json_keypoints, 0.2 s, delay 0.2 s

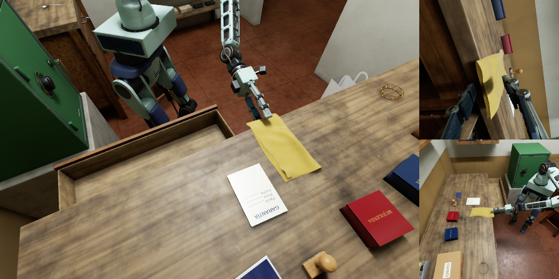R 578 -195 886, 63 -72 -27, 18 -21 96, 58. Camera 575 -680 1418, -22 52 -82, 94 33 -4
{"arm": {"points": [502.2, -108.2, 918.6, 571.1, -186.9, 848.0, 585.3, -203.0, 923.3]}}

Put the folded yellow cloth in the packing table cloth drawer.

{"arm": {"points": [500.2, -104.8, 910.9, 573.9, -189.7, 856.3, 581.8, -198.4, 924.8]}}
